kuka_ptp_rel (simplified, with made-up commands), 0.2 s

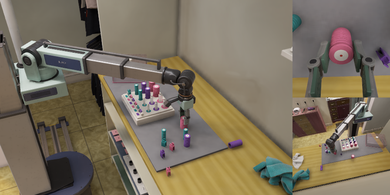R joints 43 90 175 175 0 -90 -43, 641 -553 924, 0 0 -100, -1 100 0, 35. Torso joints 668. Base. Camera 71 -1564 1854, 29 77 -57, 93 -37 -3

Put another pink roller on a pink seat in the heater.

PTP_REL {A1 0.00, A2 1.58, A3 0.1, A4 0.1, A5 0.00, A6 -1.58, A7 0.00}
GRIP(27.3)
